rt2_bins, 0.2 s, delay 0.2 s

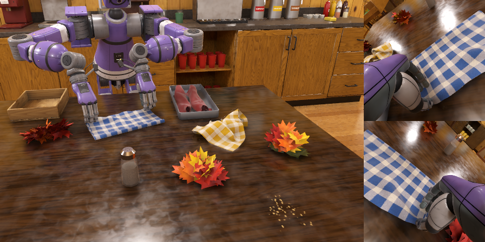R 592 -180 787, -10 -3 -99, 96 26 -10, 22, tips 15 28 124, 21 66 125, 4 65 125, -12 66 122. L 538 41 786, -10 -2 -99, -98 -16 10, 23, tips 15 -28 124, 21 -66 126, 4 -65 125, -13 -66 122. Base. Camera 1653 -156 1258, -85 28 -44, 31 95 0

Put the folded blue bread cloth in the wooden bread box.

0 127 128 130 128 128 128 197 128 128 128 128 128 128 128 128 128 128 128 128 127 128 130 128 128 127 195 128 128 128 128 128 128 128 128 128 128 128 128 128 128 128
